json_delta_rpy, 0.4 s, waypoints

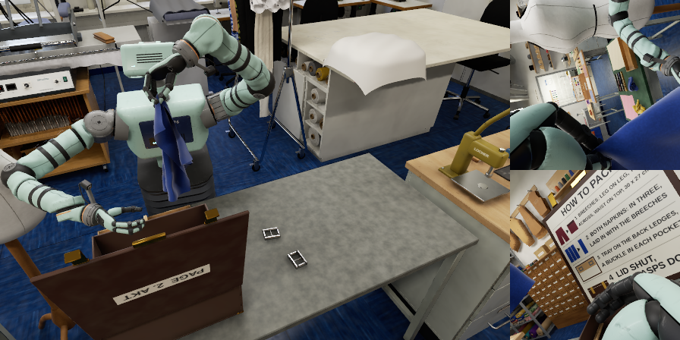R 536 -103 285, -12 98 -13, 99 12 0, 41, tips 12 13 104, 18 66 106, 3 67 105. L 532 10 614, 75 -29 -60, 35 94 -2, 0, tips 13 -38 103, 18 -43 106, 4 -38 103. Base. Camera 1250 45 935, -77 20 -61, 27 96 -2

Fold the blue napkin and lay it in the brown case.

{"right": {"position": {"x": -0.3, "y": -1.5, "z": 0.2}, "rotation": {"roll": 0.0, "pitch": 0.1, "yaw": 0.0}, "thumb": {"thumb_x": 0.1, "thumb_y": 0.7, "thumb_z": 0.0}, "index": {"index_x": 0.0, "index_y": 0.2, "index_z": 0.0}, "middle": {"middle_x": 0.0, "middle_y": -0.4, "middle_z": 0.0}}, "left": {"position": {"x": -1.0, "y": -0.2, "z": -1.3}, "rotation": {"roll": 0.3, "pitch": 0.9, "yaw": 2.7}, "thumb": {"thumb_x": 5.1, "thumb_y": -32.6, "thumb_z": -21.6}, "index": {"index_x": -3.9, "index_y": 26.7, "index_z": -15.9}, "middle": {"middle_x": 0.1, "middle_y": 8.5, "middle_z": -5.1}}, "base": {"forward": 0.0, "left": -0.1, "turn_left": 0.0}}
